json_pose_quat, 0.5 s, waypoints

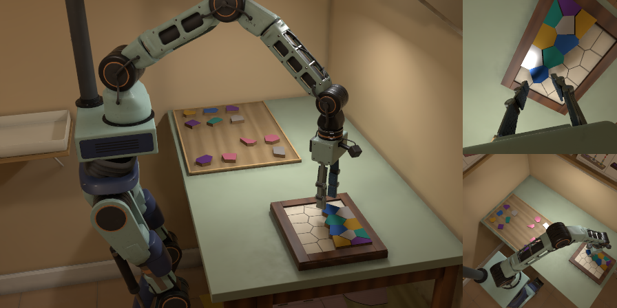R 533 -296 73, 0 0 -100, -70 -71 0, 58. Base. Camera 39 -1551 907, 16 87 -47, 98 -20 -3
{"arm": {"position": [0.533, -0.296, 0.073], "rotation": [0.000, 0.925, -0.381, 0.001], "gripper": 0.058}, "base": [0.000, 0.000, 0.000]}

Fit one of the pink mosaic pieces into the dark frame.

{"arm": {"position": [0.526, -0.101, 0.088], "rotation": [-0.002, 0.988, -0.152, 0.000], "gripper": 0.066}}
